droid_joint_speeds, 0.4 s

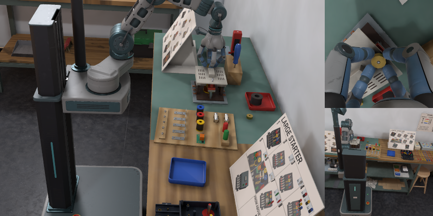R joints -64 63 25 88 -1 68 1, 553 157 123, -1 0 -100, 100 1 -1, 29, tips 0 -24 157, 24 0 158, 0 24 157, -23 0 157. Torso joints 579. Base. Camera 216 -1570 1017, 6 83 -55, 100 -3 6

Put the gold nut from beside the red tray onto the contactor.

[0.06, -0.05, -0.06, -0.07, 0.00, 0.13, -0.04, 0.82, 0.000, 0.000, 0.000, 0.000, 0.000, 0.000, 0.000, 0.000, 0.000, 0.000, 0.000, 0.000, 0.000, 0.000, 0.000, 0.000]
